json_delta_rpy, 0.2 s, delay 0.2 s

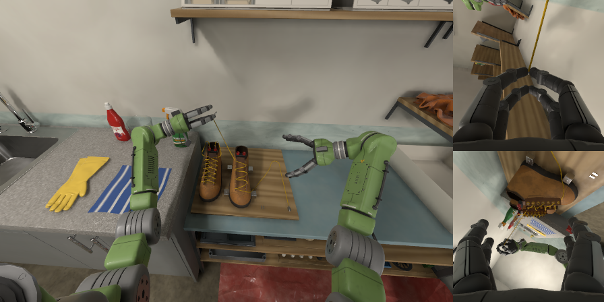R 605 -200 275, 29 81 -50, -83 -4 -56, 126, tips 18 -75 146, 18 74 146, -18 74 147, -18 -74 147. L 694 109 401, 40 -89 21, 86 28 -42, 0, tips 18 8 146, 18 -8 146, -18 -4 147, -18 7 147. Base. Camera 117 14 727, 74 4 -67, 6 -100 1

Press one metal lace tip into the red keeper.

{"right": {"grip": 0.86, "thumb": {"thumb_x": 0.0, "thumb_y": 6.8, "thumb_z": -0.2}, "index": {"index_x": 0.0, "index_y": -8.9, "index_z": 0.1}, "middle": {"middle_x": 0.0, "middle_y": -9.3, "middle_z": 0.1}, "ring": {"ring_x": 0.0, "ring_y": 9.4, "ring_z": 0.2}}, "left": {"position": {"x": -1.6, "y": -4.9, "z": -9.6}, "rotation": {"roll": -3.7, "pitch": 9.4, "yaw": 3.5}, "thumb": {"thumb_x": 0.0, "thumb_y": 1.4, "thumb_z": 0.7}, "index": {"index_x": 0.0, "index_y": -1.0, "index_z": 1.1}, "middle": {"middle_x": 0.0, "middle_y": -1.0, "middle_z": 1.1}, "ring": {"ring_x": 0.0, "ring_y": 1.2, "ring_z": 0.2}}}
